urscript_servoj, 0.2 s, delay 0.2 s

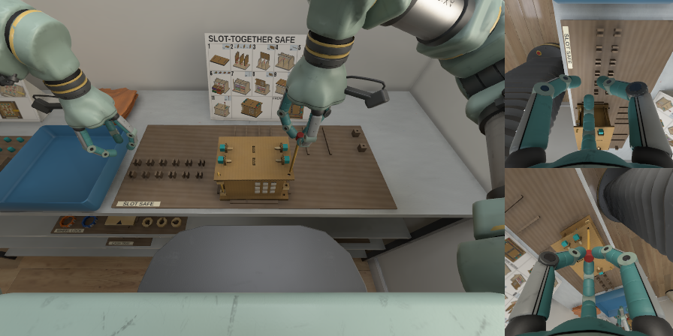R joints 98 28 -69 118 -123 137 102, 383 -97 274, -1 2 -100, -51 86 2, 11, tips 0 -13 146, 12 7 146, -12 7 146. L joints 93 62 -79 115 -128 126 39, 425 325 197, 0 -1 -100, 87 50 0, 29, tips 0 23 146, 19 -11 147, -20 -11 147. Torso joints 377. Base. Head 0 54. Camera 99 1 561, 58 0 -82, 0 -100 0
servoj([1.7017, 0.4932, -1.1989, 2.0618, -2.1427, 2.3835, 1.7803]) # right
rq_move(235) # right
set_thumb([0.000, -0.013, 0.146]) # right
set_index([0.012, 0.007, 0.146]) # right
set_middle([-0.012, 0.007, 0.146]) # right
servoj([1.6209, 1.0891, -1.3806, 2.0111, -2.2280, 2.2033, 0.6787]) # left
rq_move(202) # left
set_thumb([0.000, 0.023, 0.146]) # left
set_index([0.019, -0.011, 0.147]) # left
set_middle([-0.020, -0.011, 0.147]) # left
set_torso([0.377])
set_base([0.000, 0.000, 0.0000])
set_head([-0.0008, 0.9510])

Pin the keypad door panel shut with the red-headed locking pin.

servoj([1.6767, 0.4928, -1.2052, 2.0845, -2.1626, 2.3675, 1.8025]) # right
rq_move(255) # right
set_thumb([0.000, -0.007, 0.143]) # right
set_index([0.004, 0.004, 0.142]) # right
set_middle([-0.003, 0.001, 0.141]) # right
servoj([1.6194, 1.0892, -1.3805, 2.0107, -2.2281, 2.2019, 0.6790]) # left
rq_move(203) # left
set_base([0.000, 0.000, -0.0004])
